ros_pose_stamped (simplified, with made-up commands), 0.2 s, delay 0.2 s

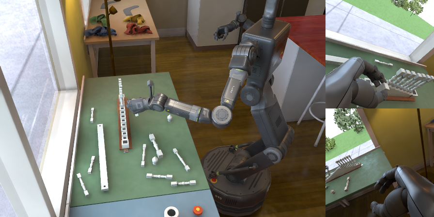R 371 -293 1077, -22 84 -50, 97 25 0, 24, tips 15 27 124, 24 66 125, 6 66 125, -10 40 66, -22 39 59. L 467 540 982, 67 -57 -48, -60 -79 11, 10, tips 15 -34 124, 24 -59 126, 6 -59 125, -10 -42 56, -22 -42 51. Base. Camera -414 1511 1893, 46 -66 -59, -82 -58 0
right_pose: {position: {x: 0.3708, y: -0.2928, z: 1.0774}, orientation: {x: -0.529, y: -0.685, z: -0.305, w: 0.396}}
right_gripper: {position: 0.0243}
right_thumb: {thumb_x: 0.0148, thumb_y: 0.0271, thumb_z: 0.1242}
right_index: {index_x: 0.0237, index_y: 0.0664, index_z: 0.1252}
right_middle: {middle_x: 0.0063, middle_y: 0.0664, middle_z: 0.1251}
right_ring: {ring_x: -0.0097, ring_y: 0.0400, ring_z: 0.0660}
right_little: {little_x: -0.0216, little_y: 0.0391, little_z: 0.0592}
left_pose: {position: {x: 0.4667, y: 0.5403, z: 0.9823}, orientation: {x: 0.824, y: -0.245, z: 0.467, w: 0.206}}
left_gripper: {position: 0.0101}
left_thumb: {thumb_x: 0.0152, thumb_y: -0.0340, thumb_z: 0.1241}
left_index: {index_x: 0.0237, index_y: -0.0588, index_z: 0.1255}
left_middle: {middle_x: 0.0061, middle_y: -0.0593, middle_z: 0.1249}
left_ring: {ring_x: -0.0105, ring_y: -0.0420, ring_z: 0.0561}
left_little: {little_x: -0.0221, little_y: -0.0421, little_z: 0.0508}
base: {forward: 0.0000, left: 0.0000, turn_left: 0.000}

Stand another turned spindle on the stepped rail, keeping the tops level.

right_pose: {position: {x: 0.3709, y: -0.2927, z: 1.0774}, orientation: {x: -0.529, y: -0.685, z: -0.305, w: 0.396}}
right_gripper: {position: 0.0244}
right_thumb: {thumb_x: 0.0155, thumb_y: 0.0265, thumb_z: 0.1243}
right_index: {index_x: 0.0237, index_y: 0.0665, index_z: 0.1252}
right_middle: {middle_x: 0.0063, middle_y: 0.0666, middle_z: 0.1252}
right_ring: {ring_x: -0.0098, ring_y: 0.0400, ring_z: 0.0662}
right_little: {little_x: -0.0213, little_y: 0.0391, little_z: 0.0585}
left_pose: {position: {x: 0.5230, y: 0.5603, z: 1.0111}, orientation: {x: 0.721, y: -0.273, z: 0.585, w: 0.252}}
left_gripper: {position: 0.0000}
left_thumb: {thumb_x: 0.0172, thumb_y: -0.0528, thumb_z: 0.1170}
left_index: {index_x: 0.0219, index_y: -0.0484, index_z: 0.1217}
left_middle: {middle_x: 0.0057, middle_y: -0.0498, middle_z: 0.1209}
left_ring: {ring_x: -0.0107, ring_y: -0.0422, ring_z: 0.0561}
left_little: {little_x: -0.0217, little_y: -0.0421, little_z: 0.0507}
